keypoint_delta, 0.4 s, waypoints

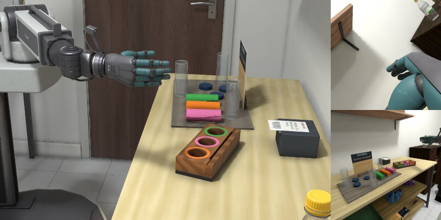R -12 351 1209, 93 -3 38, 38 2 -93, 93, tips 15 -10 122, 21 103 119, 4 105 123, -13 105 119, -28 102 98. Base. Camera 668, 1 38 93, 100 -2 0

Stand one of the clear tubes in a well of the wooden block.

R500500501500499500500500500 B462578499
